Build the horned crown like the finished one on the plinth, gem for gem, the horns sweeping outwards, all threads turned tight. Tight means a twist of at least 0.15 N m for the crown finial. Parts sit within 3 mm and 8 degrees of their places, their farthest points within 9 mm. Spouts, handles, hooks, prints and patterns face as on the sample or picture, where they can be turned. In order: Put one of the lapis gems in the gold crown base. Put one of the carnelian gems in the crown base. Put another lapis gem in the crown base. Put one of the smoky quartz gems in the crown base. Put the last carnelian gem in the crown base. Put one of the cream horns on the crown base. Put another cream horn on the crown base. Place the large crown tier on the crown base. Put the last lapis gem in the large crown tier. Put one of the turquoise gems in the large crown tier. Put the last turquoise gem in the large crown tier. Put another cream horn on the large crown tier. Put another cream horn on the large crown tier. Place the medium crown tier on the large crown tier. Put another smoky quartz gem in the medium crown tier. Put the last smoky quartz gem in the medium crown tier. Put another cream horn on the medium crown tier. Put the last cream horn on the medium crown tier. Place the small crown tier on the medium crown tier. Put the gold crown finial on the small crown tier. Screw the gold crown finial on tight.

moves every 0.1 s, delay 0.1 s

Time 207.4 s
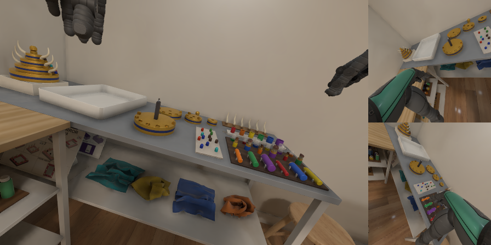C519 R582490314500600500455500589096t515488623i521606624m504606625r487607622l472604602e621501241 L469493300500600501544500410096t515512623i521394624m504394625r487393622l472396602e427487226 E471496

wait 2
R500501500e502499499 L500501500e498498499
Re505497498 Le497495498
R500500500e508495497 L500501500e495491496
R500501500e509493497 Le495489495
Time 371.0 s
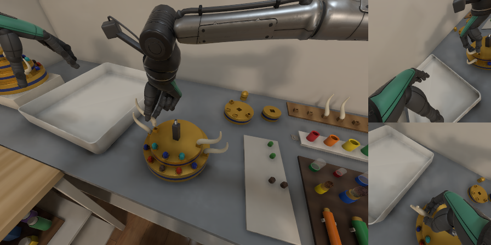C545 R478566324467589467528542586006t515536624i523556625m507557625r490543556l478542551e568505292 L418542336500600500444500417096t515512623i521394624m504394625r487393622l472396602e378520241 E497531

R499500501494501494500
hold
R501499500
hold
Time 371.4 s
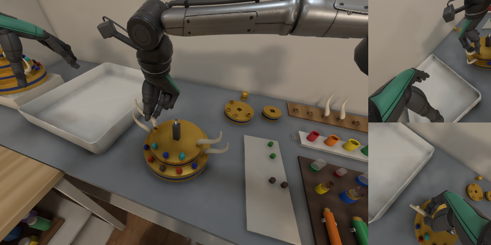C545 R478566324471588463531545583006t516536624i523556625m507557625r490543556l478542551e565505292 L418542336500600500444500417096t515512623i521394624m504394625r487393622l472396602e378520241 E497531

hold
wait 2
R498502499501496497500
R497505499502493493500
R497507498503493494500
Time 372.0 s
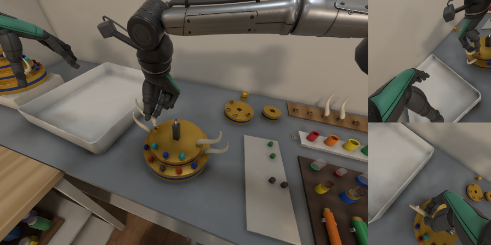C545 R478567324475589463530544585006t516536624i523556625m507557625r490543556l478542551e562505292 L418542336500600500444500417096t515512623i521394624m504394625r487393622l472396602e378520241 E497531

R499506498503495498500
R500504499
hold
R500500500500499500500
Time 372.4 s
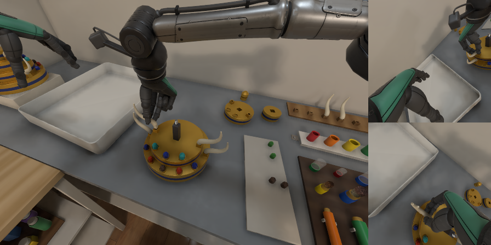C545 R477569324480591464526540588006t516536624i523556625m507557625r490543556l478542551e562506293 L418542336500600500444500417096t515512623i521394624m504394625r487393622l472396602e378520241 E497531

hold
hold
hold
R501501499501499502500
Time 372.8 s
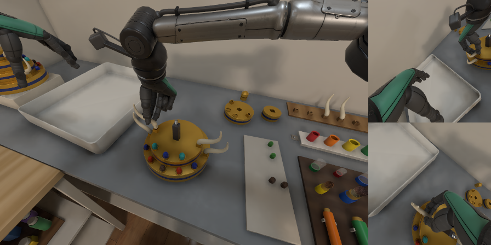C545 R477569324481591464525540588006t516536624i523556625m507557625r490543556l478542551e562506293 L418542336500600500444500417096t515512623i521394624m504394625r487393622l472396602e378520241 E497531

R502503499502498505500
R503505499502498506500
R502506499502498505500
R502507499502498504500
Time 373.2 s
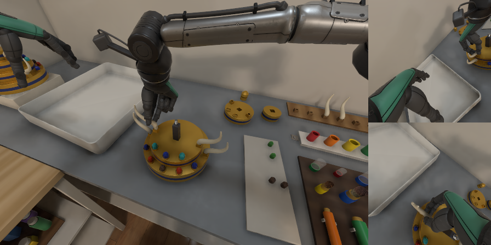C545 R478570324476591466521539589006t516536624i523556625m507557625r490543556l478542551e566507293 L418542336500600500444500417096t515512623i521394624m504394625r487393622l472396602e378520241 E497531

R502509498502498504500e510502499
R503510498502498504500
R504510498501498503500
R504509497500499502500t498519493m499494498
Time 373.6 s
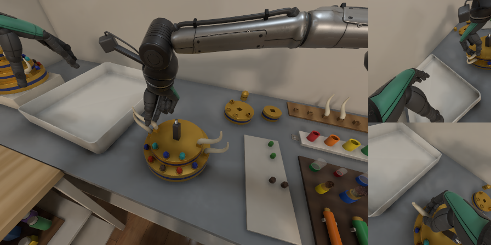C545 R478571324471590468516537591006t519535624i524557625m507555623r490543556l478542551e569507292 L418542335500600500444500417096t515512623i521394624m504394625r487393622l472396602e378520242 E497531

hold
Rt495519493
hold
hold
R502503499497502494500
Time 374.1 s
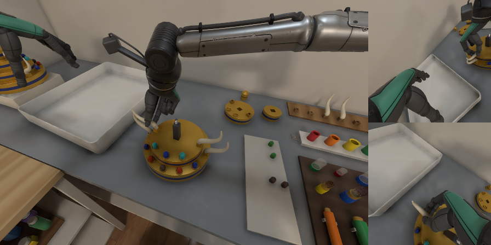C546 R478572324469590468515537592006t520535624i524557625m506555623r490543556l478542551e571508292 L418542335500600500444500417096t515512623i521394624m504394625r487393622l472396602e378519242 E497531

R500500500495504489500t495514495i499493498m499496499
R500499500495505488500t498505498i500498499m500498499
R500499499496504491500t501499500i500501500m500500499
R501499499498502494500t501499500i500501500m500500499
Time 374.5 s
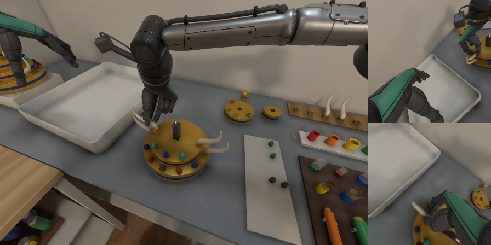C546 R477571324478591465524540589008t519535624i524557625m506557624r490543556l478542551e563506293 L418542335500600500444500417096t515512623i521394624m504394625r487393622l472396602e378519241 E497531

R501499499499501497500t501498500i500502500m500501499
Rt500498500i500503500m500501500
Rt499496500i500505500m500504500r500499501l500499501
Rt497497500m500506501r500499502
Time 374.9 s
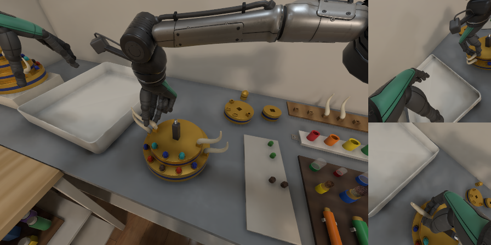C546 R478571324481591464527540588012t520532625i524559625m507558624r490543556l478542551e561506293 L418542335500600500444500417096t515512623i521394624m504394625r487393622l472396602e378519241 E497531

Rt496498500m500505501r500498506l501498505
Rr500499504l501499503
Ri500501500r500499507l501499506
Rt499500500
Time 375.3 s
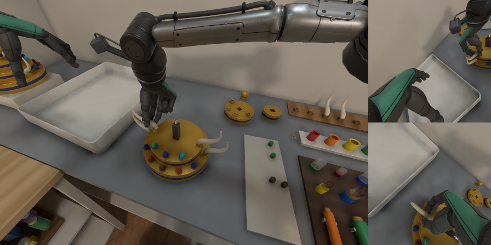C546 R478571324481591464527540588019t516530625i524564625m507564625r490541561l478540555e561506293 L418542335500600500444500417096t515512623i521394624m504394625r487393622l472396602e378519241 E497531

R499500500500501498500r500499504l500499504
R497499500501504495500
R495499500502507492500r500500501
R495499501502508490500
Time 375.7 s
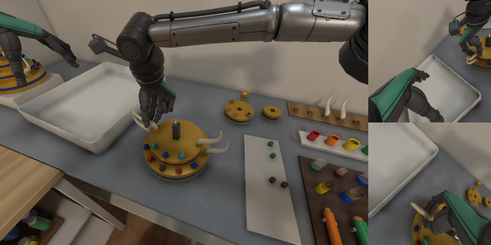C546 R477571324483592465530539587020t516529625i524564625m507564625r490540565l478539559e559506293 L418542335500600500444500417096t515512623i521394624m504394625r487393622l472396602e378519241 E497531

R496500500501506492500
R498500500500503496500
hold
hold
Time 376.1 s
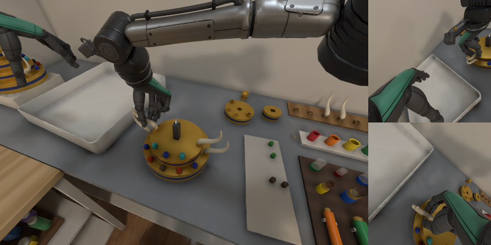C546 R476571324490594467541534585020t515529625i524564625m507564625r490540566l478539559e551504292 L418542335500600500444500417096t515512623i521394624m504394625r487393622l472396602e378519241 E497531

Rt500505500i500495500m500495500
hold
Rt500505500i500495500m500495500
Rt499505500i500495500m500495500
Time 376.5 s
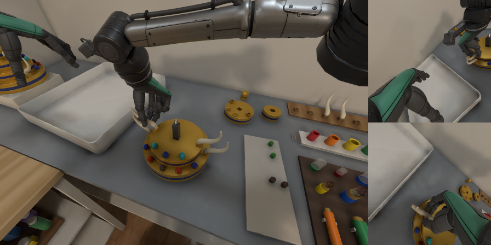C546 R476571324490594467540534585012t516533625i524560625m507560625r490540566l478539559e551505292 L418542335500600500444500417096t515512623i521394624m504394625r487393622l472396602e378519241 E497531

Rt499505500i500495500m500495500
Rt499500500i500495500m500501500
Rt500506498i499498499m499498499
Rt501514495i498495498m499494497r500500498l501500499
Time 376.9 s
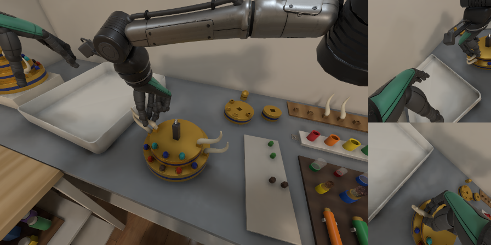C546 R476571324490594467540534585009t515534625i525556626m507559626r490540566l478539559e551505292 L418542335500600500444500417096t515512623i521394624m504394625r487393622l472396602e378519241 E497531

Rt502521492i498493496m499490495r500500497l501501497
Rt502521492i498490496m499489495
Rr500500497l501500497
Rr500500497l500500498
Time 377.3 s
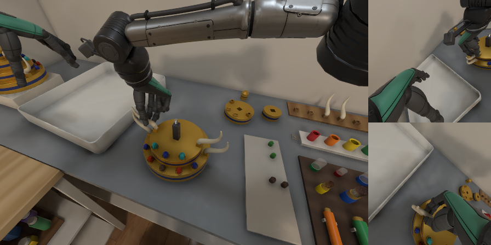C546 R476571324490594467540534585006t515537624i524557625m506558625r490540563l479540557e551505292 L418542335500600500444500417096t515512623i521394624m504394625r487393622l472396602e378519241 E497531

Rl500500498
Rr500500497l500500498
hold
Rr500501497l500501498
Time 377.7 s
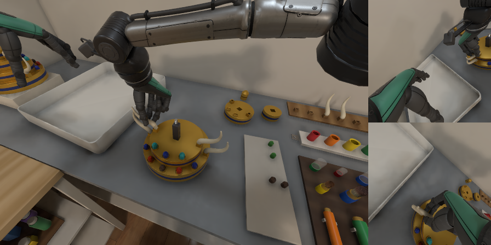C546 R476571324490594467540534585006t515536624i524557625m505558625r490540560l479540554e551505292 L418542335500600500444500417096t515512623i521394624m504394625r487393622l472396602e378519241 E497531

hold
hold
R502498499501500504500r500501498l500501498
R503497498503499508500e519496499
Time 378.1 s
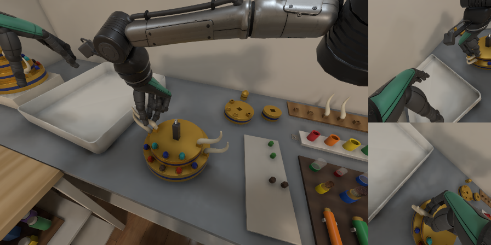C546 R476571324490594467540534585006t515536624i524556625m505558625r490541558l478541552e551505292 L418542335500600500444500417096t515512623i521394624m504394625r487393622l472396602e378519241 E497531

R505496498504498512500
R505495498504497514500r499502499
R505494497504497515500
R505493497504498514500
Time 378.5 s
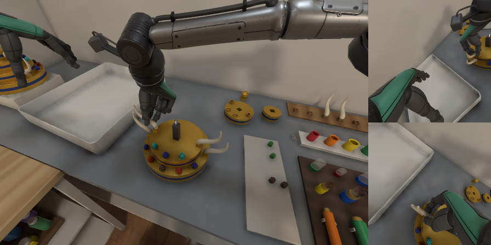C545 R477570323472592472530536588006t515536624i524557625m505557625r490543556l478542551e565504292 L418542336500600500444500417096t515512623i521394624m504394625r487393622l472396602e378520241 E497531

R504492498503498512500
R503492499502499509500e520499495
R502494499501499506500
hold
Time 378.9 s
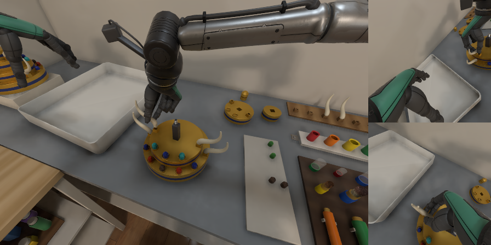C545 R478567323461588474524537590006t515536624i524557625m505557625r490543556l478542551e572505291 L418542335500600500444500417096t515512623i521394624m504394625r487393622l472396602e378519241 E497531

R500499500
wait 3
Rt501520492
hold
hold
R499502500500497501500
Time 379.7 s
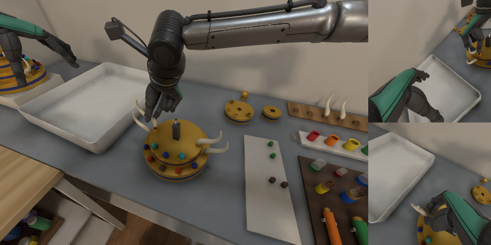C546 R478566323460588474523537590006t515537624i524557625m505558625r490543556l478542551e574505290 L418542335500600500444500417096t515512623i521394624m504394625r487393622l472396602e378519241 E497531

R498505500500493502500
R499507500500493503500
R500506500500495504500
hold
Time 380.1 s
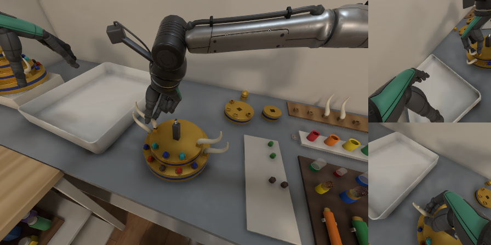C546 R477568323459587471515538591006t515537624i524557625m505558625r490543556l478542551e576507291 L418542335500600500444500417096t515512623i521394624m504394625r487393622l472396602e378519241 E497531

hold
R500500500
hold
hold
hold
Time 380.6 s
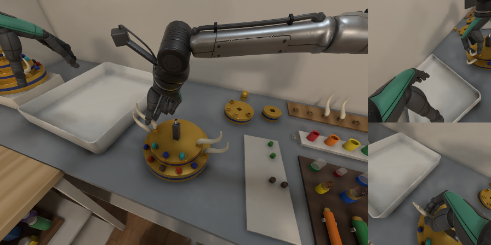C546 R477569323458586471514538592006t515537624i524557625m505558625r490543556l478542551e576508291 L418542335500600500444500417096t515512623i521394624m504394625r487393622l472396602e378519241 E497531

R501501499501499502500
R502503499502498504500
R503506499503498506500
R502507499503498505500t500519493i497489496m500490495
R502508498502498505500
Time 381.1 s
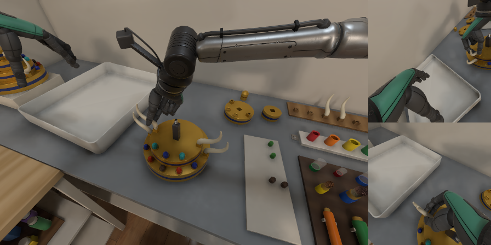C545 R478570323454584472509536593006t515536624i524557625m505557625r490543556l478542551e580510290 L418542335500600500444500417096t515512623i521394624m504394625r487393622l472396602e378519241 E497531

R502509498501498504500
R502510498501498504500m500492497
R502510498502498503500
hold
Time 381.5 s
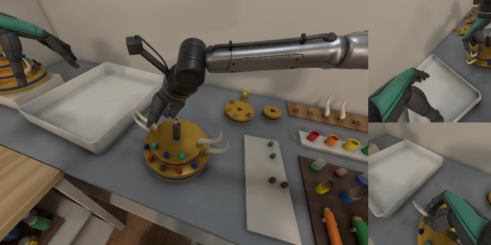C545 R478572323449582473504533594006t516536624i523557625m506556624r490543556l478542551e583513290 L418542335500600500444500417096t515512623i521394624m504394625r487393622l472396602e378520242 E497531

R502506498500499501500
hold
Rt497520492m500494497
hold
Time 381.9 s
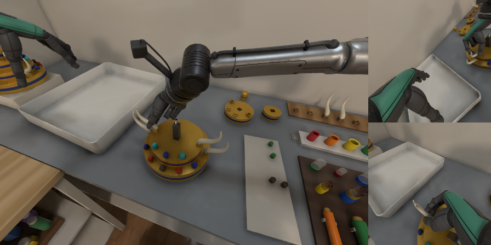C545 R478572323448581474503532595006t516536624i523557626m506556624r490543556l478542551e584513290 L418542335500600500444500417096t515512623i521394624m504394625r487393622l472396602e378520242 E497531

R502506498
R502507498500500501500
R503508498501499501500
hold
Rt496520492m499494499
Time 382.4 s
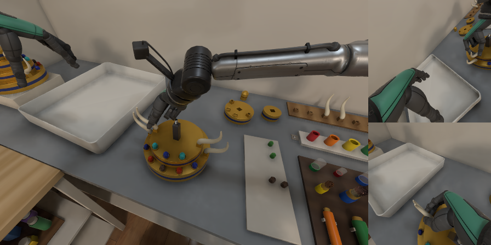C545 R478573323447581474502531595005t516536624i523557626m507556624r490543556l478542551e585514289 L418542335500600500444500417096t515512623i521394624m504394625r487393622l472396602e378520242 E497531

R502507499
hold
R502507499498501499500
R500502500496503493500
R498498500494506487500t496515495i499491497m500496499e477484505
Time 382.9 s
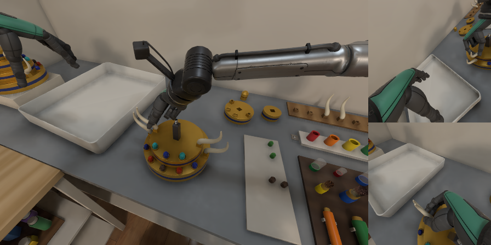C545 R478573323447581474502532595006t516536624i523557626m506556624r490543556l478542551e585514289 L418542335500600500444500417096t515512623i521394624m504394625r487393622l472396602e378520242 E497531

R498496500494506487500t499505498i500497499m500498499
R498496500496504491500t501499500i500501500m500500499
R499497500498502495500t502499500i500502500m500500499
Rt502499500i500503500m500501499
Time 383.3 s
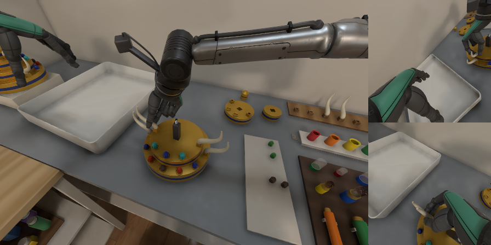C546 R478571323458586471514537592009t515534625i523557626m506558625r490543556l478542551e577509291 L418542335500600500444500417096t515512623i521394624m504394625r487393622l472396602e378519241 E497531

Rt501498500i500503500m500501499
Rt500495500i500506500m500504499r500499501l500499501
Rm500505500r500499502
Rt499497500r500498506l500499504
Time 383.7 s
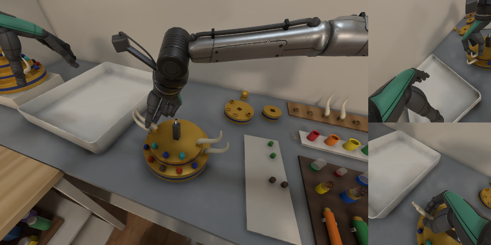C546 R477571323459587471515537592016t516531625i523562626m506561624r490543556l478541551e576508291 L418542335500600500444500417096t515512623i521394624m504394625r487393622l472396602e378519241 E497531

Rm500502501r500499504
Ri501500500r500499507l501499506
Rr500499505
Rt500504500i500495500m500495500r500499505l501499504
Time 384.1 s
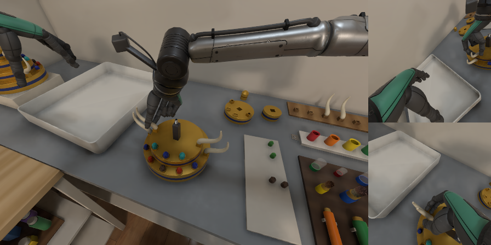C546 R477571323459587471514537592020t515529625i524564626m506565625r490541564l478539557e576508291 L418542335500600500444500417096t515512623i521394624m504394625r487393622l472396602e378519241 E497531

R500500501t500506499i500497499m500498499r500500502
Rt500502500i500498500m500498500r500500501
Rt500504499i500498499m500498499
Rt501510497i499494499m500495499r500500498l500500498
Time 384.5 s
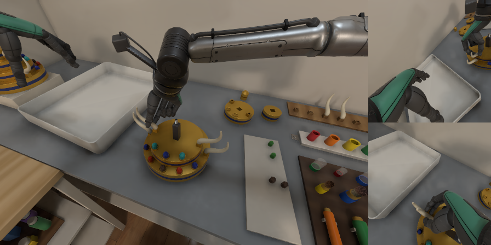C546 R477571323459587471514537592014t515533624i524561625m506562625r490540566l479539559e576508291 L418542335500600500444500417096t515512623i521394624m504394625r487393622l472396602e378519241 E497531

Rt501516494i499491497m499492497r500500497l501500497
Ri499493498
Rt500507498i499497499m500496499r500500497l501501497
Rt500503499i500499499m500498499r500500499l500500499
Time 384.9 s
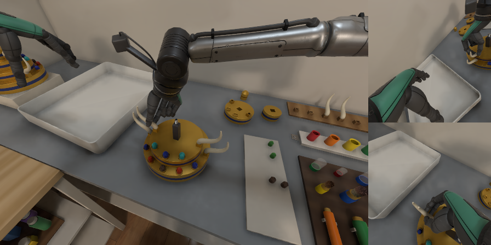C546 R477571323459587471514537592007t515537623i523558625m506559624r490540563l479539556e575508291 L418542335500600500444500417096t515512623i521394624m504394625r487393622l472396602e378519241 E497531

Rt501500500i500500501m501500500r500500501l499500501
Rt500499500i500501500m500501500
Rt500499500i500502500m500502500
Rt500498500m500503500r500500501
Ri500502500m500502500
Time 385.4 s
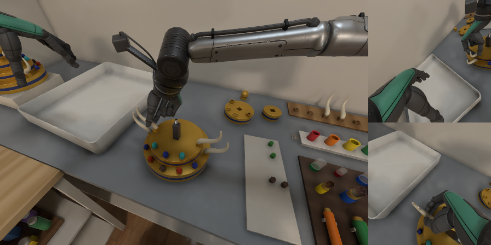C546 R477571323459587471514537592012t515534623i523560625m506562625r490540564l478539557e576508291 L418542335500600500444500417096t515512623i521394624m504394625r487393622l472396602e378519241 E497531

hold
Rt500498500i500502500m500501500r500500501l501500501
Rt500497501i500502501l501500502
Rt500497501m500502501r500500501
Ri500502501r500500501
Rt500499500l500500501
Rt500499500i500501500
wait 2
R500492500
